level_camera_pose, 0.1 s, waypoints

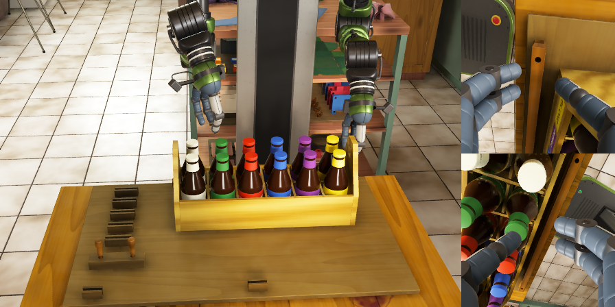R -47 614 1185, 7 100 4, -46 -1 89, 32, tips 0 -25 145, 12 24 146, -12 24 146. L 312 730 1267, -7 100 0, 6 0 -100, 32, tips 0 25 145, 12 -24 147, -12 -24 147. Base. Camera 1599, 0 51 86, 100 0 0
R488653546507600504454499589032t500500500i500500500m500500500 L578683567493600500506500400032t500500500i500500500m500500500 B500500500

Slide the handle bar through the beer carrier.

R471661556510599504471499596031t500501500m500501500 L578683567493600500506501400032t500500501 B500500499
